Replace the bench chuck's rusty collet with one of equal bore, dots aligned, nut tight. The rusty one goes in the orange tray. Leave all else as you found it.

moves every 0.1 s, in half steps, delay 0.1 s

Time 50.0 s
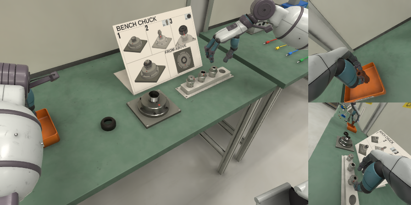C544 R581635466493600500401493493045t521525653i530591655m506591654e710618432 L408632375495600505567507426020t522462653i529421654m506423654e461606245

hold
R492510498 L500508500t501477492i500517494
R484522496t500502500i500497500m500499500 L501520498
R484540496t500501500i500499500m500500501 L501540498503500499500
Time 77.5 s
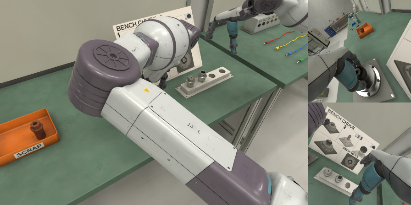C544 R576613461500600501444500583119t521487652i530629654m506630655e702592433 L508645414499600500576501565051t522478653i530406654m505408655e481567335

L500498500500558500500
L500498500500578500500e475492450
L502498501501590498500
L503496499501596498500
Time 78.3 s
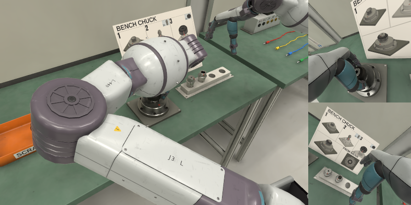C544 R576613461500600501444500583119t521487652i530629654m506630655e702592433 L508646414499600498592500460050t522478653i530407654m506409655e467576311

L498496499502598497500
L498496499502594497500e476540408
L498494499502588497500
L498494499502582497500
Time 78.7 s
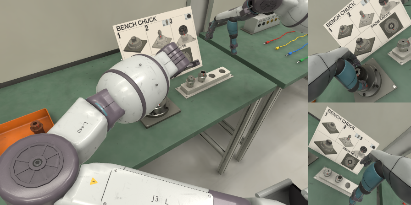C544 R576613461500600501444500583119t521487652i530629654m506630655e702592433 L509646414498600498543499410050t523479653i530407654m506409654e460588292

L498494499502576497500e494520462
L497494501500574496500
L499494502500574496500
L497496501500574496500
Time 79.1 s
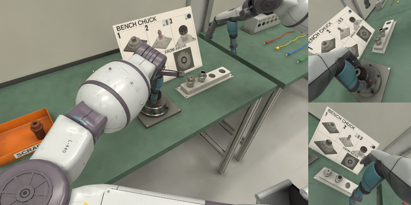C544 R576613461500600501444500583119t521487652i530629654m506630655e702592433 L509646414497600499493499400050t523479653i530407654m506409655e458592284

L497496501499572497500t498483498m500506499e501512523
L499496502497572496500
L499496502497566496500
L499496502497556496500t498485498i500509499m500505499e506502542
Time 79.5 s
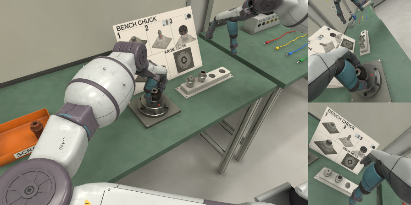C544 R576613461500600501444500583119t521487652i530629654m506630655e702592433 L509646414498600500442498418050t524478653i530407654m506410655e458595288

L499496502498534499500t499494499i500504499m500502499
Lt500501500i500500499m501500500
L499496502498498499500i499500500m500499500
L499496502498492499500t500501500i500499500
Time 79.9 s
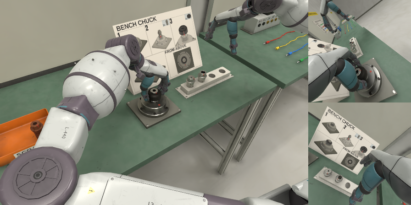C544 R576613461500600501444500583119t521487652i530629654m506630655e702592433 L509646414498600500418499442051t524479653i530406654m505409655e459596293

L500498500498476499500t500501500m500499500
L500500500498456499500t500502500i500498500m500497500
L501500498500440500500t500506499i500494500m500493499
L501500498503432499500t499507499i500493500m500491499e497488460
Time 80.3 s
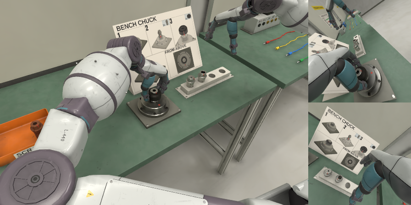C544 R576613461500600501444500583119t521487652i530629654m506630655e702592433 L509645415499600499430498429055t523482654i530405654m506407655e458595291

L501498498503428499500t498504500i500496501
L501500498503428499500t498500500i500499500
L501502498500428500500
L500500500500426500500e498518508
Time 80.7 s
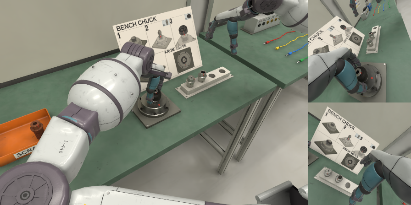C544 R576613461500600501444500583119t521487652i530629654m506630655e702592433 L509645414499600499467499406068t522487653i530399655m506399654e458593284

L500500500502422501500e500526525
L500502500501416503500
L500500500499412502500
L502500501499406502500
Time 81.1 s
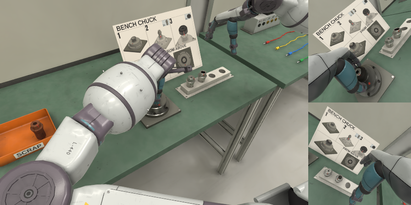C544 R576613461500600501444500583119t521487652i530629654m506630655e702593433 L509645414500600499522499402067t521486653i530399654m506399654e458595288

L502502501499402502500e523470595
L502502501499400502500
L502500501498398503500e534472608
L503506499496398503500e545450608
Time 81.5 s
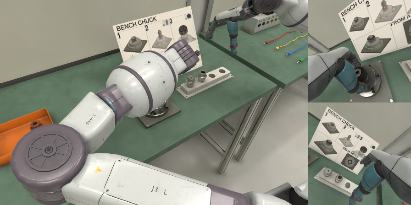C544 R576613461500600501444500583119t521487652i530629654m506630655e702592433 L508645414501600500579499438067t521486653i530399654m506399654e462591305

L503502502496398503500e556416597
L502500501496398503500t500498500i500501500e565404589
L500496500496404503500t500495500i500504500m500504500e565416577
L498498499495412502500t500494500i500505500m500505500e552448563
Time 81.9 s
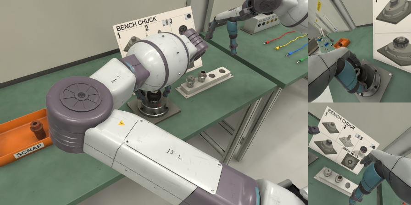C544 R576613461500600501444500583119t521487652i530629654m506630655e702592433 L508646415501600502599499517066t521486653i530399654m506399654e472577324

L498498499495432502500i500505500e538468547
L500500500497454501500t500496500i500505500m500505500e529472530
L500500500497476501500t500497500i500505500m500505500
Lt500497500i500499500e510490508
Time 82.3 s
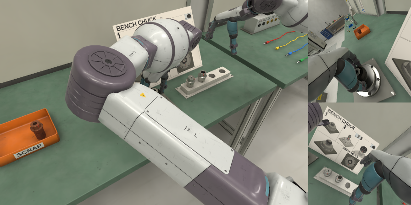C544 R576613461500600501444500583119t521487652i530629654m506630655e702592433 L508645414499600501578500562055t521480653i530405654m506404654e480568334

Lt500501500m500505500
L503500499500500500500t500500501i499500500m500499500
Lt500494500i500506500m500502500
L500500500t501487498i500510499m500504499
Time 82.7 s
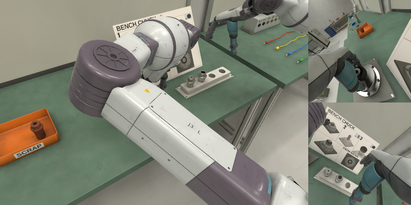C544 R576613461500600501444500583119t521487652i530629654m506630655e702592433 L508645414499600500576501565054t521480653i530404654m506407655e481567335

L500500500500512500500t501483497i500512498m500506498
L500500500500530500500
L500498500500554500500t501483497i500512498m500506499e487488470
L500498500500576500500
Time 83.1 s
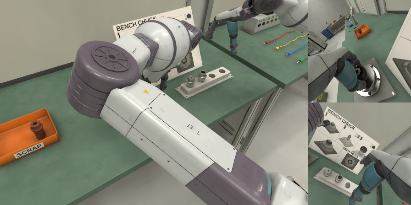C544 R576613461500600501444500583119t521487652i530629654m506630655e702592433 L508646414499600500580501560050t522478653i530406654m506408654e480567333

L502498501500590500500
L502498501503596499500
L500498500503598499500e442548411
R500500500 L500496500501600498500e436576402
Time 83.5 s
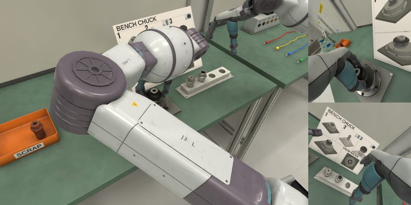C544 R576613461500600501444500583119t521487652i530629654m506630655e702592433 L508646414499600499600501499050t521477653i530406654m505408655e474567322

L497496501501600498500e438592397
L498496499504598497500
L498496499504596497500
L500496500502596497500
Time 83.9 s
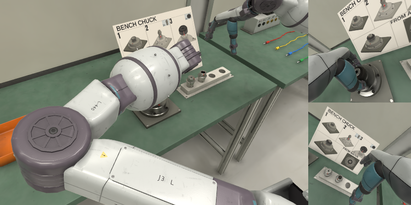C544 R576613461500600501444500583119t521487652i530629654m506630655e702592433 L509646414499600498574500432050t521478653i530407654m505409655e462583302

L499496502502590497500e483534424
L499496502502584497500
L499496502500578496500
L499496502500574496500e497512477
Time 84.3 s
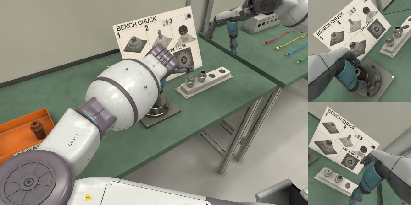C544 R576613461500600501444500583119t521487652i530629654m506630655e702592433 L509646414498600499516499401050t522478653i530407654m505409655e459590287

L499496502500574496500
L499496502499574497500
L499496502499572497500
L501496503497572496500
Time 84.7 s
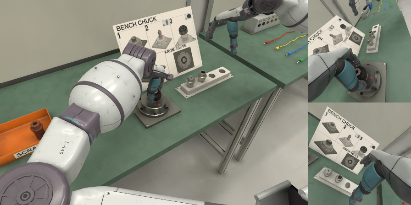C544 R576613461500600501444499583119t521487652i530629654m506630655e702593433 L509646414498600500462499408050t522478653i530407654m505409654e458593285

L501496503497568496500e503508543
L501496503497558498500t500484497i499511498
L502496501497540498500t499492499i499505499m500502499
Lt499500500i500501500m500499500
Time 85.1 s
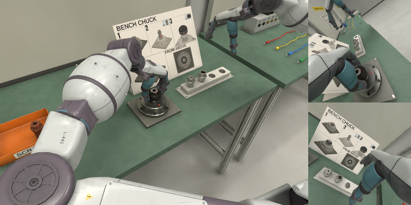C544 R576613461500600501444500583119t521487652i530629654m506630655e702592433 L509646414498600500423499436050t523478653i531407654m505409654e459596292

L502496501498500499500t500501500i500499500
L502496501498492499500m500499500
L500498500498480499500t500501500i500499500m500499500
L500500500498462499500i500498500m500498500e498488471
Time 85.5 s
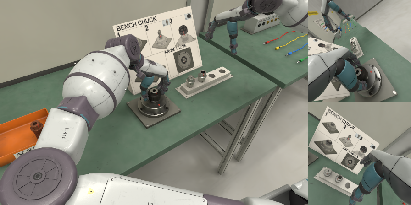C544 R576613461500600501444500583119t521487652i530629654m506630655e702592433 L509645415499600500420499440053t523481653i530405655m505408654e459596293

L500500500500444500500t500505500i500495500m500494500
L501498498500432500500t500506500i500494500m500491500
L501498498502428501500t499505500
L501498498502428501500t499501500e500482475
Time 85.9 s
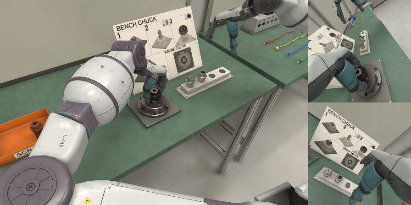C544 R576613461500600501444500583119t521487652i530629654m506630655e702592433 L509646415499600498447498415062t522484653i530401655m505403654e458594287

L501500498503428499500
L500500500502428501500e497514501
Re498500499 L500502500500422500500e497532521
L500504500500418500500
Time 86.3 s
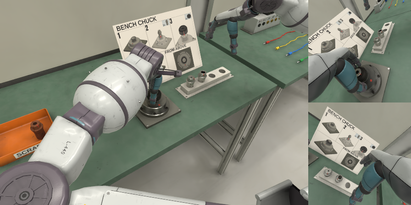C544 R576613461500600501444500583119t521487652i530629654m506630655e702592433 L509645414500600499490499401066t522486653i530399655m505399654e458593284

L500502500501412503500
L502500501501406503500
L502498501499402502500e520474591
L502500501499400502500
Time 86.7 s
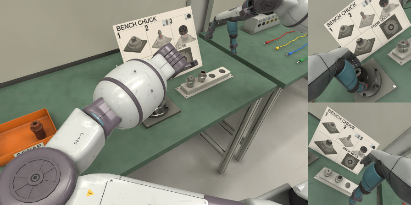C544 R576613461500600501444500583119t521487652i530629654m506630655e702592433 L509646414501600500549499413066t522486653i530399655m505399654e459594294

L502502501498400503500e534474611
L502504501496398503500e544450609
L503502499495398502500e555420602
L503500499496398503500e564404591
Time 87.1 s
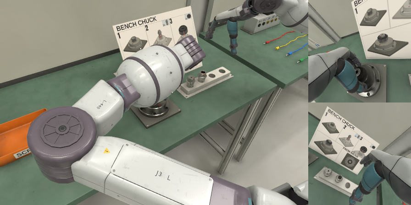C544 R576613461500600501444500583119t521487652i530629654m506630655e702592433 L508646414501600501597499476066t522486653i530399655m505399654e465587315

L502498501496402503500t500496500i500504500m501503500e560420577
L500498500496410503500t500494500i500505500m501505500e554444567
L498498499495428502500e542460548
L498500499496450500500t500496500i500505500m500505500e533466532
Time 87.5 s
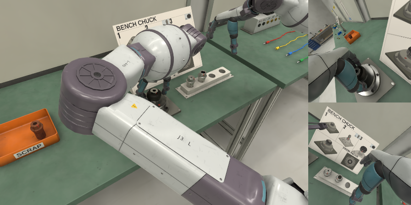C544 R577613461500600501444500583119t521487652i530629654m506630655e702592433 L509646414500600502593499538063t522484653i530401655m506400654e476572330

L500498500497472501500t500496500i500505500m500505500e522472517
Li500505500m500505500
Lt500501500i500499500m500505500
L500500500t500498500i499502500m500501500
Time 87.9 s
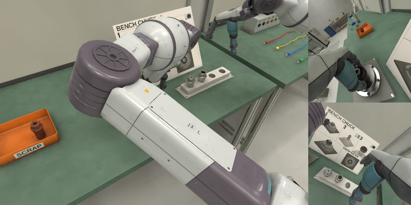C544 R576613461500600501444500583119t521487652i530629654m506630655e702592433 L508646414499600500576500565053t521480654i530406655m506406655e481567334

Lt500491499i499506499m500502499
L502500501500508500500t501481497i499513498m500504498
L502500501500526500500t502472494i500518496m500509497
L500498500500548500500t502471494i500520496e489492475
L500498500500570500500t502471493i500522495m500511497
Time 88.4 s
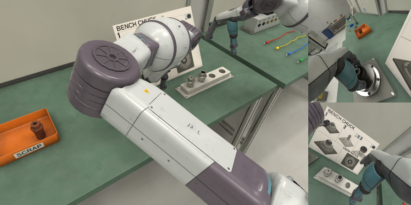C544 R576613461500600501444500583119t521487652i530629654m506630655e702592433 L508646414499600500579501561051t522478653i530406655m506407654e480567334

L500498500501586498500e470494440
L500498500501596498500t503471493e457516425
L500498500503598499500e445544414
L500498500503600499500e438572406
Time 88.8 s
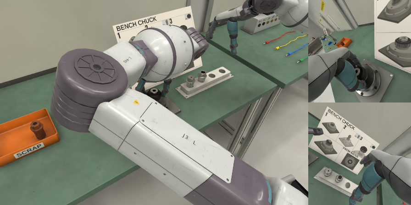C544 R577613461500600501444500583119t521487652i530629654m506630655e702592433 L508646414500600499600500503049t521477653i530407654m505408654e474567322

L500496500503600499500e437590399
L498496499501598498500
L497496501501598498500
L499496502502596497500
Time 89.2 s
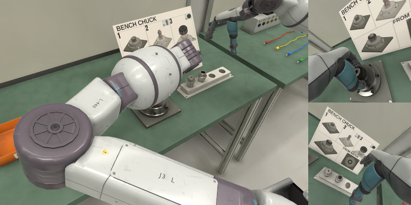C544 R576613461500600501444500583119t521487652i530629654m506630655e702592433 L509646414499600498576500436049t521477653i530407654m505408654e463582303

L500496500502592497500e480536418
L499496502502584497500
L499496502502578497500
L499494502502574497500e495516472
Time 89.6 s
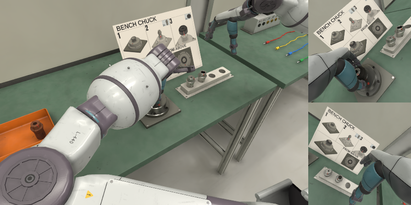C544 R576613461500600501444500583119t521487652i530629654m506630655e702592433 L509646414498600498519498402049t522478653i530408654m505409654e459589288

L499496502500574496500
L499496502500574496500
L499496502499572497500
L501496503499570497500
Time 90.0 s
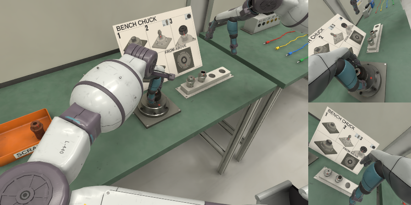C544 R576613461500600501444500583119t521487652i530629654m506630655e702592433 L509646414498600499465499406049t523478653i530407654m505409654e458593284

L501496503497568496500t498470493i499520496m501508498e504506539
L502496501497564496500
L502496501497552498500
L502496501497538498500t495470493
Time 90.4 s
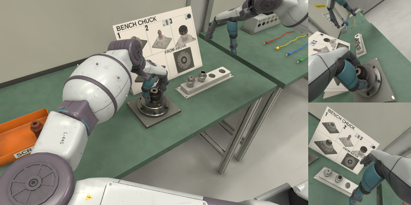C544 R576613461500600501444500583119t521487652i530629654m506630655e702592433 L509646415498600500429499430049t526478653i529407654m505410654e459596291

L502496501498522499500
Lt491471492i501521495
L502498501498504499500
Lt489471492
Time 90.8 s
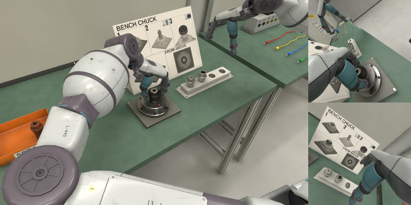C544 R576613461500600501444500583119t521487652i530629654m506630655e702592433 L509646415499600500415499447048t528477653i530407654m505411654e459597295

Lt495478496i500516497m501505499
L502496501t497492499i500505500m500502500
Lt500501500i500499500m500499500
hold
Li500499500m500499500
Lt499500500i500499500m500499500
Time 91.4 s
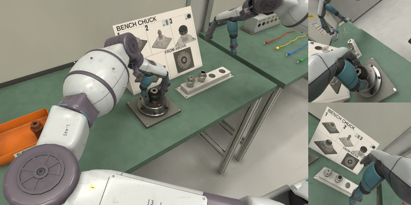C544 R576613461500600501444500583119t521487652i530629654m506630655e702592433 L509645415499600500415499448052t529480654i530406655m505409654e459597296

L500498500t500502500i499497500m500497500
L500486500t497505500i500494500m500492500
L500470500t495509499i500491500m500489500
L498442499t494510500i500489500m501487501e503476502
L494420494500496500500t496510500i500489500m501488501e503470495
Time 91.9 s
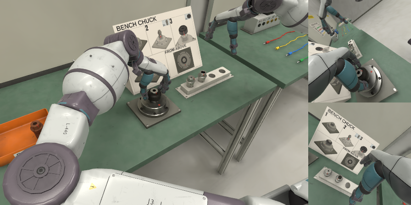C544 R576613461500600501444500583119t521487652i530629654m506630655e702592433 L509642415499600499414499448063t526484653i530400655m505402654e459596296

L480416482500484500500t498510500i500489500m501488500e499474469
L463434468500470500500t499510500i500489500m500489500e495482447
L449452460500464500500t499511500i500489500m500489500e493490430
L446466458501462498500t499511500i500490500m500489500
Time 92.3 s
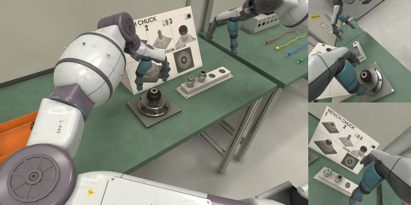C544 R577614461500600500444500583119t521487652i530629654m506630655e702592433 L505627411499600499421499439090t522497653i530386655m506387655e459591290

L448474457498462499500t500511499i500493500m500489500
L450474458498462499500t500510498i500495499m500490499
L450472458500464500500i500495499
L448474457500464500500m500496500
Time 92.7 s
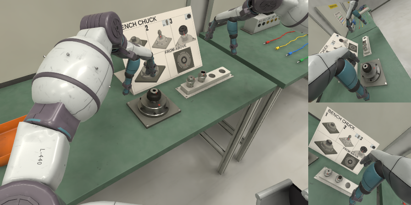C544 R576613461500600501444500583119t521487652i530629654m506630655e702592433 L495621403500600499438499422114t521509653i530375655m506375655e458592275

L448474457500462500500
L449472460500462500500
L451474461500464500500e501524457
L456478464499468502500e502522464
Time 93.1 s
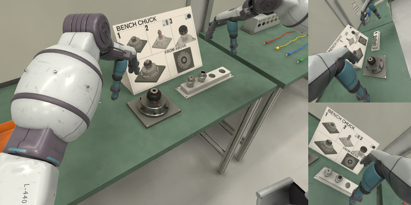C544 R576613461500600501444500583119t521487652i530629654m506630655e702592433 L483615393501600499465500406119t521514652i530371654m506369655e459595263

L466486474499476502500e502512476
L481490485500486500500
L492496493500494500500
hold
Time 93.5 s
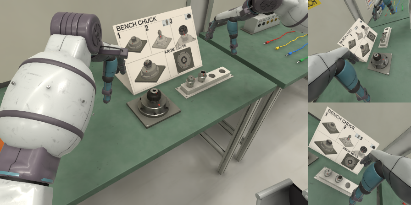C544 R576613461500600501444500583119t521487652i530629654m506630655e702592433 L476611388501600499482500402119t521514652i530371654m506369655e459598257

hold
hold
hold
hold
